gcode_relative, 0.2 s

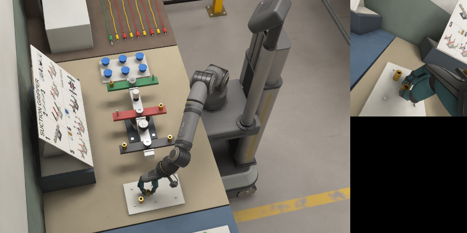R 451 447 852, 10 28 -96, 94 -34 0, 11, tips 13 27 104, 20 50 106, 5 52 105. Base. Camera 602 1211 2491, -17 -54 -82, -97 23 5

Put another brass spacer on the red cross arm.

G91 G1 X-0.6 Y0.0 Z5.3 A0.0 B0.0 C-0.2 S0.0
M100 (thumb) 0.0 2.5 -1.1
M100 (index) -0.1 -1.1 -0.5
M100 (middle) 0.0 -1.1 -0.5
